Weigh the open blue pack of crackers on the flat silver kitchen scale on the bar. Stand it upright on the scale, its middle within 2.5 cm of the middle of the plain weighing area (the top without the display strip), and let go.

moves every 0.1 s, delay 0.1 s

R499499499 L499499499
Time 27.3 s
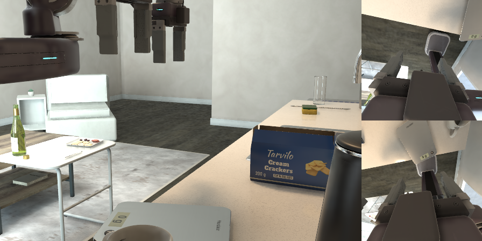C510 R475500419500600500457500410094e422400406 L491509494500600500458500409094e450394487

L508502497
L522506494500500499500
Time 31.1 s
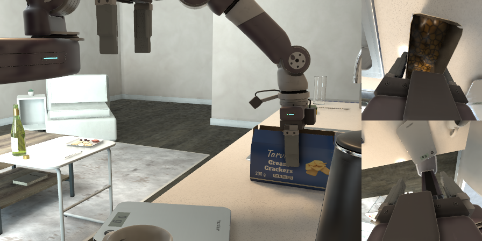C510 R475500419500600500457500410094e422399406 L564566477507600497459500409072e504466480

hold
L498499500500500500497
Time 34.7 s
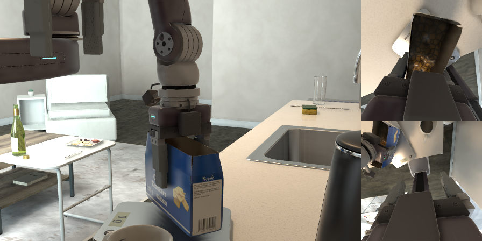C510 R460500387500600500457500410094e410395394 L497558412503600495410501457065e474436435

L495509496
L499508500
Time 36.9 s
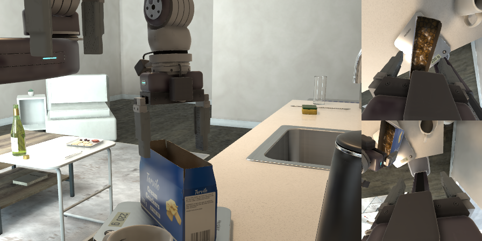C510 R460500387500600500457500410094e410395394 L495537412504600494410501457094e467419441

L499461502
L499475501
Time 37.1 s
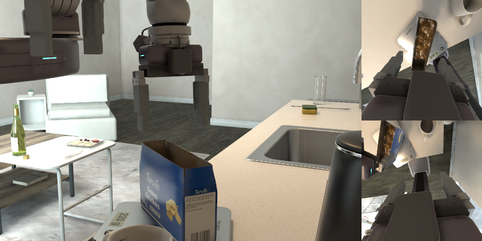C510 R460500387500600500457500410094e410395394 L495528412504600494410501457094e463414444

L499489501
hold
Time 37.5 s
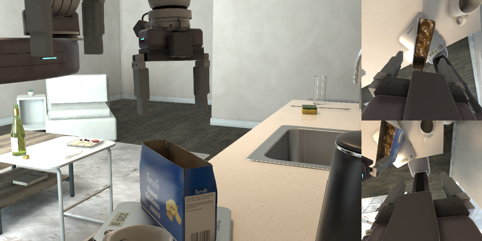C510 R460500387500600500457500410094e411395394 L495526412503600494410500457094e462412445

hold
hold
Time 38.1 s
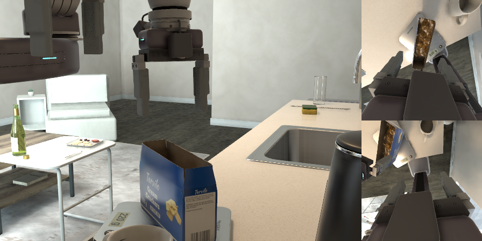C510 R460500387500600500457500410094e410395394 L495526412503600494410500457094e463412445

hold
hold
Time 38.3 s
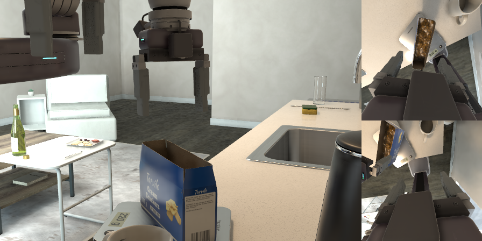C510 R460500387500600500457500410094e410395394 L495526412503600494410500457094e463412445

hold
hold
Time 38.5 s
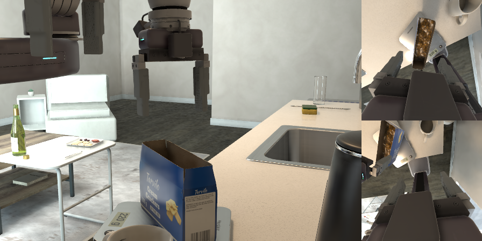C510 R460500387500600500457500410094e410395394 L495526412503600494410500457094e463412445

hold
hold
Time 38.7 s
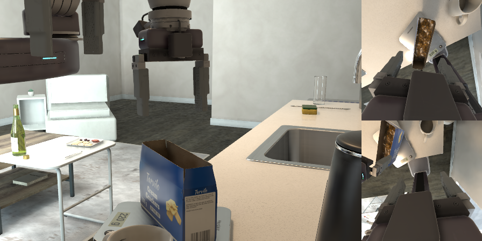C510 R460500387500600500457500410094e410395394 L495526412503600494410500457094e463412445

hold
hold
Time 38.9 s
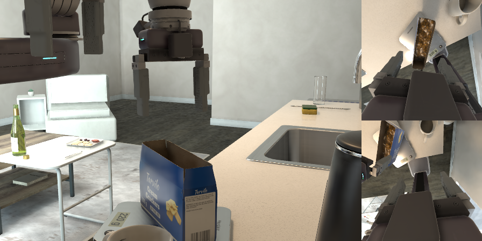C510 R460500387500600500457500410094e410395394 L495526412503600494410500457094e463412445

hold
hold
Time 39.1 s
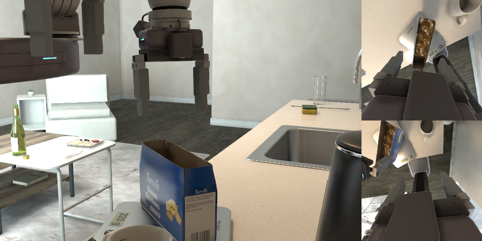C510 R460500387500600500457500410094e410395394 L495526412503600494410500457094e463412445

hold
hold
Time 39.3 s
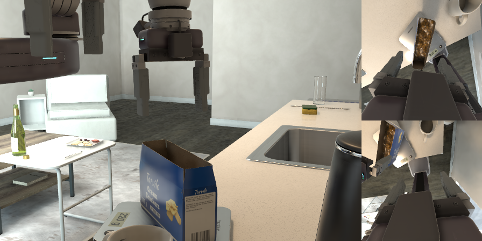C510 R460500387500600500457500410094e410395394 L495526412503600494410500457094e463412445

hold
hold
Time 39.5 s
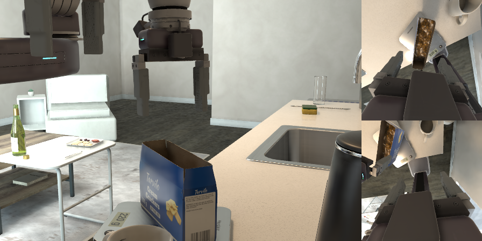C510 R460500387500600500457500410094e410395394 L495526412503600494410500457094e463412445

done
